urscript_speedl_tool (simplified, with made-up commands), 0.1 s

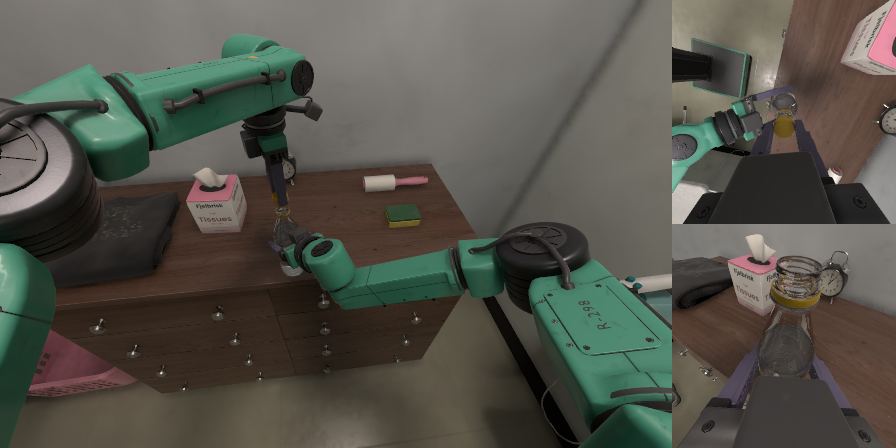R -121 503 437, -49 53 69, 82 0 57, 60. L -112 351 424, 0 100 0, -45 0 89, 31. Camera 600, 0 72 70, 100 0 0

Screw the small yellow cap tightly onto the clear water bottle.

right: speedl(in_tool([0.000, 0.000, 0.000, 0.00, 0.00, 0.00]), a=5)
right: rq_move(75)
left: speedl(in_tool([0.004, -0.006, 0.054, 0.00, 0.00, 0.00]), a=5)
left: rq_move(189)
